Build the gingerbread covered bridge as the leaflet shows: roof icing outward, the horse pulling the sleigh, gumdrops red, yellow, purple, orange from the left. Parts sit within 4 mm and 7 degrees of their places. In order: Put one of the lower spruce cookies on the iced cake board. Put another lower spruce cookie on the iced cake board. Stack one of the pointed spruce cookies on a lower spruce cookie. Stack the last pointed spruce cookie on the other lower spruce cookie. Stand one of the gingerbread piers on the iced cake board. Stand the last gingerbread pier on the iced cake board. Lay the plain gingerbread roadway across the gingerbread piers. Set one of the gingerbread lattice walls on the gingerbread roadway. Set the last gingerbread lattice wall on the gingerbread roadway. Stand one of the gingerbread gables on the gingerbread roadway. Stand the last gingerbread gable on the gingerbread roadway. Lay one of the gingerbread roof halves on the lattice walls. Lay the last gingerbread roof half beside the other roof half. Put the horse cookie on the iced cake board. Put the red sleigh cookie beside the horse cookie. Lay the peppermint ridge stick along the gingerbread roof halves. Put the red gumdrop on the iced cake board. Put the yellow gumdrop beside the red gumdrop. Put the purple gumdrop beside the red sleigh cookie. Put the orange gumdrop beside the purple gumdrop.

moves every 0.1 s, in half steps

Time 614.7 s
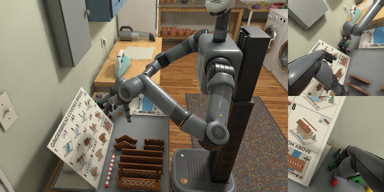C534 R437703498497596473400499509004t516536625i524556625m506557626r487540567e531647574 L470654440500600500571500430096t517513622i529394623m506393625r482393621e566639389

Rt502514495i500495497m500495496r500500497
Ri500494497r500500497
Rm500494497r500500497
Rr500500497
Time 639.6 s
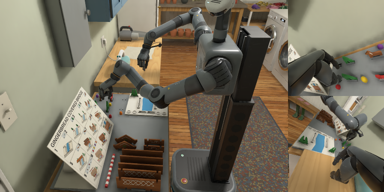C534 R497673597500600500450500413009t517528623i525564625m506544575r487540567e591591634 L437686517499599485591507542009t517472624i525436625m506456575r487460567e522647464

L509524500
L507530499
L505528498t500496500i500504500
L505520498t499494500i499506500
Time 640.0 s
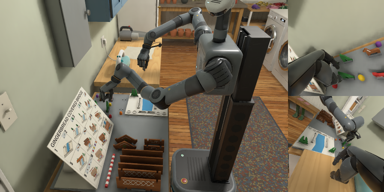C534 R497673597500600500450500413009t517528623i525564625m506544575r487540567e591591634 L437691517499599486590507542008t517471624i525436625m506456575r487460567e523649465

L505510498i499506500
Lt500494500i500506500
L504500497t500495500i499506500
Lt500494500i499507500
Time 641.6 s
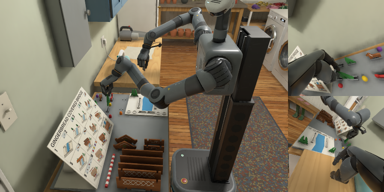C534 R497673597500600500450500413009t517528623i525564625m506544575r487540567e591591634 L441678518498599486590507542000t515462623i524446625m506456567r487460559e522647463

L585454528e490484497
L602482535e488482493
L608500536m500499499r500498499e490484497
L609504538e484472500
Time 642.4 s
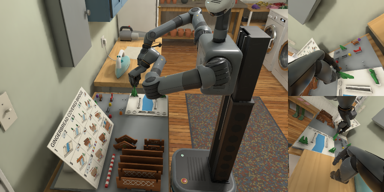C534 R497673597500600500450500413009t517528623i525564625m506544575r487540567e591591634 L483672534497599486590509542000t516462623i524446625m506455563r486457556e513627461

L611506535e491430550
L610506537e499438556
L608506536e506446560
L608506536e514456567
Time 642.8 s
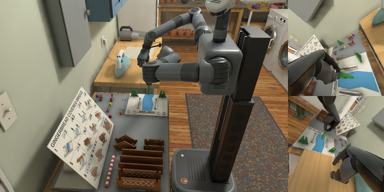C534 R497673597500600500450500413009t517528623i525564625m506544575r487540567e591591634 L506672542498599486590508542000t516462623i524446625m506455563r486457556e512614473

L601506532e517448569
L589506528498500499500e521442562
L568504521e522454548
L544502515e516462529
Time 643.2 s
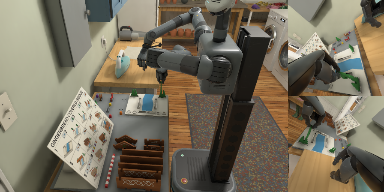C534 R497673597500600500450500413009t517528623i525564625m506544575r487540567e591591634 L524673549498599486591508542000t516462623i524446625m506455563r486457556e518603488

L524502506e505482507
Le497496494
hold
hold
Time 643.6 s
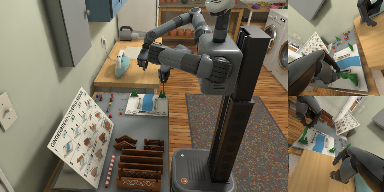C534 R497673597500600500450500413009t517528623i525564625m506544575r487540567e591591634 L528673550498599486590508542000t516462623i524446625m506455563r486457556e519600490

hold
hold
L502500501
L502500505501498503500e502486501
L502500508500498504500e507478508
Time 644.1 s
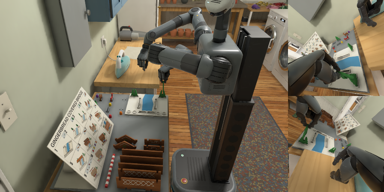C534 R497673596500600500450500413009t517528623i525564625m506544575r487540567e591591634 L528673551498599486590508542000t516462623i524446625m506455563r486457556e520599491

L502504505500500504500e506478506
L501508503e504484502
L503510499e501488498
L504512497e502492501
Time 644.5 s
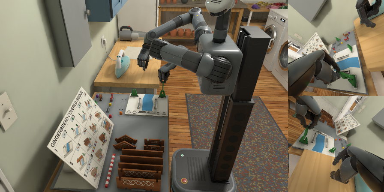C534 R497673597500600500450500413009t517528623i525564625m506544575r487540567e591591634 L528674552496599486590510542000t516462623i524446625m506455563r486457556e522595493

L503512499e502490501
L503512499e504486502
L503512499e504488502
L503512499e499496497
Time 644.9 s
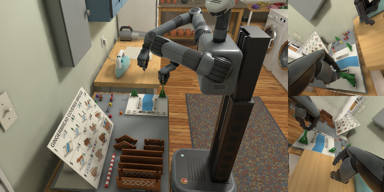C534 R497673597500600500450500413009t517528623i525564625m506544575r487540567e591591634 L528677552496599486590510542000t516462623i524446625m506455563r486457556e523592495

L501512498e497502496
L503512499
L503512499
L503512499
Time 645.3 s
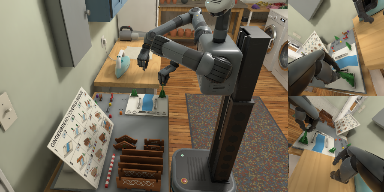C534 R497673597500600500450500413009t517528623i525564625m506544575r487540567e591591634 L528679552496599486590510542000t516462623i524446625m506455563r486457556e524593496

L503512499
L503512499t504489496
L504512500e492518493
L504512500e488528489
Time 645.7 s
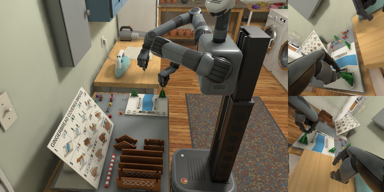C534 R497673597500600500450500413009t517528623i525564625m506544575r487540567e591591634 L528682552496599486590510542000t516462623i524446625m506455563r486457556e524595496

L503512499e488530489
L503512499e489522487
L503512499
L503512499
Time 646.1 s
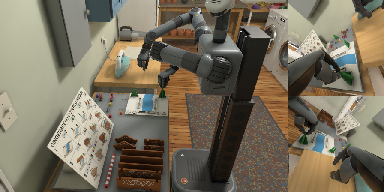C534 R497673597500600500450500413009t517528623i525564625m506544575r487540567e591591634 L528684552496599486590510542000t516462623i524446625m506455563r486457556e522599496

L503512499500502500500e493514492
L504512500500504500500e491522488
L503512499500506500500e488524484
L503512499500508500500e490520485
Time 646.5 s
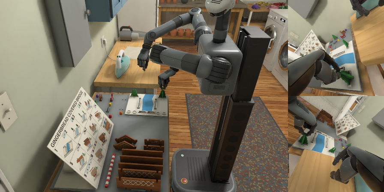C534 R497673597500600500450500413009t517528623i525564625m506544575r487540567e591591634 L528686552496599486591510540000t516462623i524446625m506455563r486457556e522603495

L503514499500508500500e490520485
L504510500500506500500e491518488
hold
L503502499
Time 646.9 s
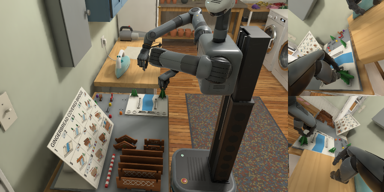C534 R497673597500600500450500413009t517528623i525564625m506544575r487540567e591591634 L528688552495599486593510536000t517462623i524446625m506455563r486457556e521606494

hold
hold
hold
Lt502495498i500505498
Lt499500500i500501500
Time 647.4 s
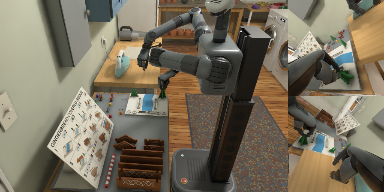C534 R497673597500600500450500413009t517528623i525564625m506544575r487540567e591591634 L528688552495599486593510536000t517462623i524446625m506455563r486457556e521606494

Lt500501500i500499500
Lt500501500i500499500
Lt501502500i500498500
Lt500503500i500497500
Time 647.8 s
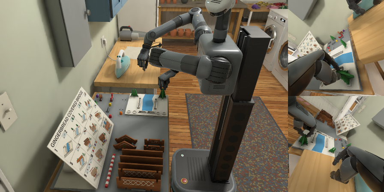C534 R497673597500600500450500413009t517528623i525564625m506544575r487540567e591591634 L528688552495599486593510536000t516465623i524443625m506455563r486457556e521606494

Lt501506500i501493500m500501504r500501504
Lm500502507r500503506
Lm500502507r500503507
Lt500501500i500499500m500500506r500501505
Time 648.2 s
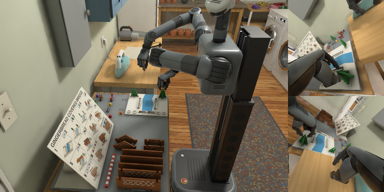C534 R497673597500600500450500413009t517528623i525564625m506544575r487540567e591591634 L528688552495599486593510536007t517470623i525437625m506457570r487460562e521606494

R504488500 L503490499m500499504r500500504
R504468500e482520504 L503472499m500499503e494478490
R504442500e488500501 L491460491500506500500m500500502r500500502e493448480
R505418498 L471458478500518500500e482436458
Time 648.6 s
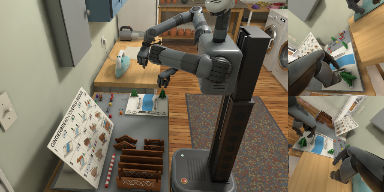C534 R497667597500600500450500413009t517528623i525564625m506544575r487540567e593588633 L526683551495599486593510534008t517470623i525437625m506456574r487460566e520600493

R487410482498510499500 L446462462502530496500e469438422
R463430459497524496500 L421468448503540495500
R438466442496536495500 L406472442503548495500e463464359
R425506432494544494500 L403474440501550494500
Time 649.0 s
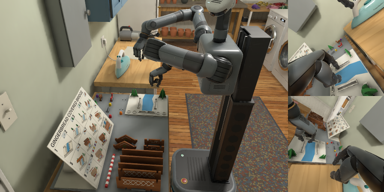C534 R491652591502600499440500420009t517528623i525564625m506544575r487540567e590589634 L513676543493599489599508510007t517470623i525437625m506456575r487460567e514588471

R423532429492548493500 L405476440501552494500
R424538427493550496500 L409472437503552495500
R425538425493550496500 L416470427505552496500e528480351
R424540422493548496500 L426470414505554496500e545482358
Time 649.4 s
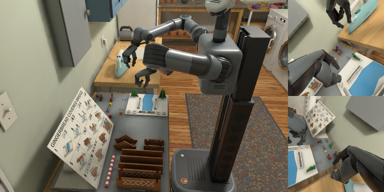C534 R471659573506599491413501451009t517528623i525564625m506544575r487540567e572604633 L490669527494600493594504466007t517470623i525437625m506456575r487460567e516582439

R424540422495548497500 L441470404503554495500e559484366
R423540424495550497500 L455470394504554493500e571484382
R431538431495546497500 L468474399504550493500e569476415
R445534443495538497500 L477478412503540495500e555470453
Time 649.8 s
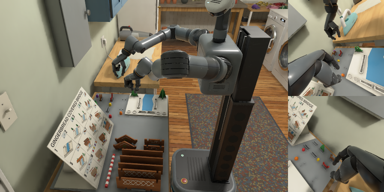C534 R454666556506599484401503484009t517528623i525564625m506544575r487540567e552617624 L479662505496600497573501431007t517470623i525437625m506456575r487460567e532577412

R451530451495532497500 L483480422502534496500e542462482
R452530454496532498500 L484482430502532496500e529468493
R452530454496532498500 L483484434501532498500e515496490
R451530451496532498500 L486486438499532497500e503526481
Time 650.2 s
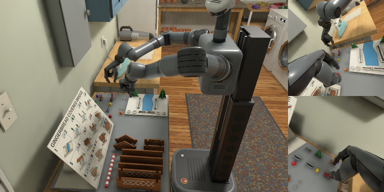C534 R442672545504598479401506509009t517528623i525564625m506544575r487540567e540624612 L475658489497600500553502415007t517470623i525437625m506456575r487460567e543572404

R445532443496534495500 L489486444500530496500e494540481
R436538433494542494500 L493488453500524496500e489538487
R431540431494546494500 L498492467499518497500e481524501
R434538433496544495500 L501498485
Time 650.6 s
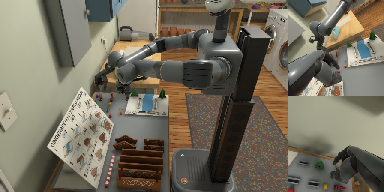C534 R428679531502597474408512538009t517528623i525564625m506544575r487540567e527628591 L472655478499600501537502407007t517470623i525437625m506456575r487460567e547579398

R452536447497534496500 L504500497
R478536470498520499500 L504500500
R495528488499510502500
R504516500
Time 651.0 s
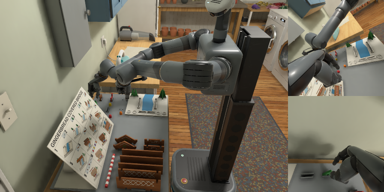C534 R419685523499596472416514553009t517528623i525564625m506544575r487540567e523629573 L472655478499600501536501407007t517470623i525437625m506456575r487460567e547579398

hold
R508504502
hold
R508506498
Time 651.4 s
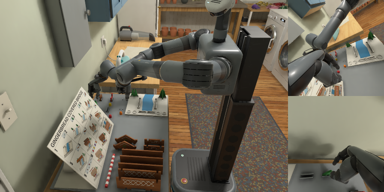C534 R419686523498596472416514553009t517528623i525564625m506544575r487540567e523630573 L472655478499600501536501407007t517470623i525437625m506456575r487460567e546579398

R510518494
R513528493502502501500
R511530497
R509524500t500505500i500496500
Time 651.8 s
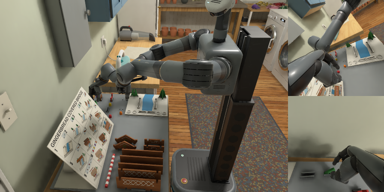C534 R420691522497596473417513554009t517528623i525564625m506544575r487540567e523632571 L472655478499600501536501407007t517470623i525437625m506456575r487460567e546579398

R508514502
R509506500i500496500
Rt500504500i500496500
Rt500504500i500496500
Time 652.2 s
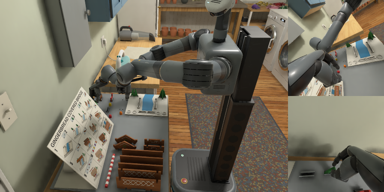C534 R420693522497596473417513554003t517533623i525560625m506544575r487540567e523633570 L472655478499600501536501407007t517470623i525437625m506456575r487460567e546579398

Rt500504500i500496500
Rt500504500i500496500
R508500502t500500499i500499500
Rt501504498i500496498m500500499r500500499
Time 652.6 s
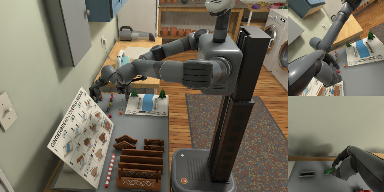C534 R420693522497596473417513554000t517536624i524556625m506544575r487540567e523633570 L472655478499600501536501407007t517470623i525437625m506456575r487460567e546579398

Rt501508498i499493497m500500497r500500497
Rt501510497i499491496
Rm500500497r500500497
Rm500500497r500500497
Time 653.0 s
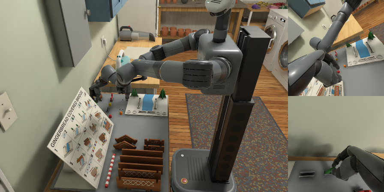C534 R420693522497596473417513554000t516538623i524555624m506544572r487540564e523633570 L472655478499600501536501407007t517470623i525437625m506456575r487460567e546579398

Ri499491497m500500497r500500497
R506498501m500500497r500500497
Rm500500497r500500497
hold
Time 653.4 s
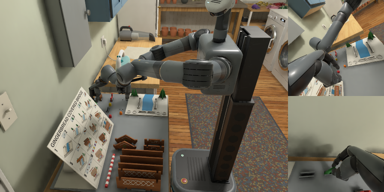C534 R420693522497596473417513554000t516538623i524555624m506544568r487540560e523633570 L472655478499600501536501407007t517470623i525437625m506456575r487460567e546579398

Rt503508498m500500497r500501498
hold
Rm500500497r500501498 Lt500504501i500495501m500500503
Lt499516502i502481502m500497519
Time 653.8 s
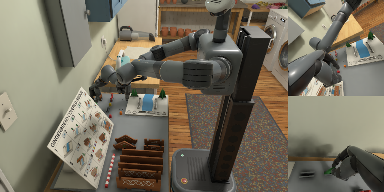C534 R420693522497596473417513554000t516537623i524555624m506544565r487541558e523633570 L472655478499600501536501407007t517471623i525437625m506456575r487460567e546579398

Lt500530501i503467501m500477540
Rt502509497m500501499r500502499 Lt500533499i503466498m500452545
Lt501527496i502478496m500449528
Li501489497m500459509
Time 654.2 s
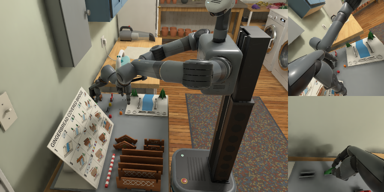C534 R420693522497596473417513554000t516538623i524555624m506545563r486543556e523633570 L472655478499600501536501407083t517507624i529399625m506415625r487460567e546579398

Lt500506498m500478499
Lm500490499
hold
hold
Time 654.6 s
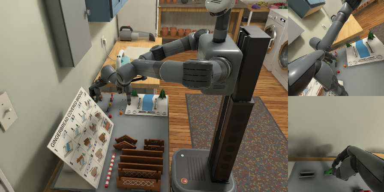C534 R420693522497596473417513554000t516538623i524555624m506545563r486543556e523633570 L472655478499600501536501407096t517513622i529394623m506393625r487460567e546579398

hold
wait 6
R508484502 Lt500490502i499507502m500503500
R512468504 Lt500485502i499513501m500509500
R529462513 Lt500483501i499515501m500512500
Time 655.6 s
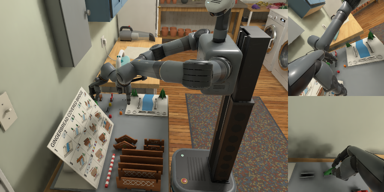C534 R421688522497596473417513554000t516538623i524555625m506545563r486543556e523632571 L472655478499600501536501407083t517501624i528405625m506399625r487460567e546579398

R552466526e506494551 Lt500488500i499510500m500512500
R575470543e519500578 Lt500489500i499510500m500512500
R594474553e533504591 Lt500488500i499511500m500512500
R603476558e542502591 Lt500485500i499510500m500512500
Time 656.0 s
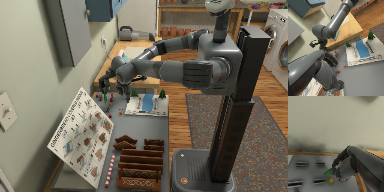C534 R437682532496596473417512554000t516538623i524555625m506545563r486543556e529632592 L472655478499600501536501407053t517486624i527418625m506415625r487460567e546579398

R604476556 Lt500488500i499511500m500512500
R603478554t503508497i499491496 Lt500491500i499512500m500512500
R602478555501498498500 Lt500491500i499513500m500512500
R604478556 Lt500498500i499507500m500512500
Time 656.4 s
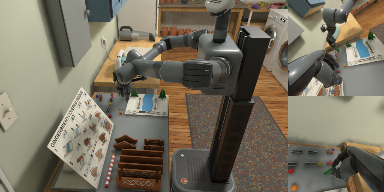C534 R456677542496596473417512554000t516537623i524554624m506545563r486543556e543631612 L472655478499600501536501407029t517475624i526431625m506428625r487460567e546579398

R604476556e563478564 Lt500497500i500505500m500505500
R597478552e561470556 Lt500500499i500503499m500500499
R586484547 Lt500495499i500504499m500501499r500500499
R560500532 Lt500499500i500501500m500502500r500500501
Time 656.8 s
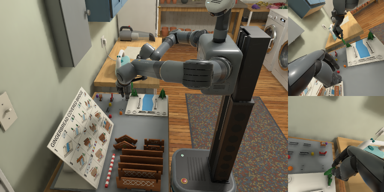C534 R478671555496596472417512554000t516537623i524554624m506545563r486543556e559625627 L472655478499600501536501407019t517471623i525437624m506434624r487460566e546579398

R533514518 Lt500499500i500501500m500501500r500499500
R514514508501500498500 Lt500496499i500502499m500502499r500500499
R505508503 Lt500499500i500499500m500501500r500501500
Lr500501500
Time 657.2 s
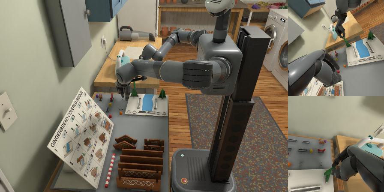C534 R480674556497596473417513554000t516537623i524554624m506545563r486543556e563624629 L472655478499600501536501407016t517469623i525437624m506436624r487460566e546579398

Lt500502501
hold
hold
R502504501501500503500
R502506501502500505500
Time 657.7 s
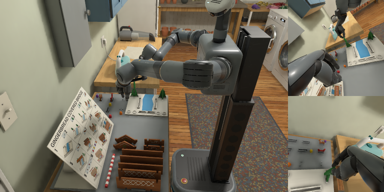C534 R480674556496596473417512554000t516537623i524554624m506545563r486543556e563624629 L472655478499600501536501407018t517471624i525436625m506436624r487460567e546579398

R503508499502500508500
R503510499
R502512501
R502514501
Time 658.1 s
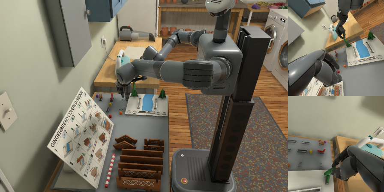C534 R480676556493596474416508554000t517537623i524554624m506545563r486543556e564626629 L472655478499600501536501407018t517471624i525436625m506436624r487460567e546579398

R503514499
R503512499
R504510502
R504510502
